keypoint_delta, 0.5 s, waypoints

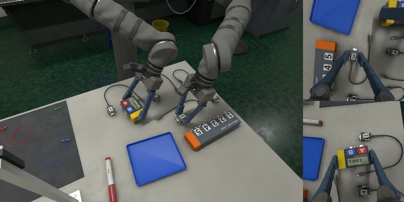R -59 529 398, -41 87 -28, -56 0 83, 102. L 130 530 360, -22 97 -12, -48 0 88, 29. Camera 568, 1 78 63, 100 -2 0

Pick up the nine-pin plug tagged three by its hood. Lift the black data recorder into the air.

R501445514544500503504501441 L494433485513501492475501540
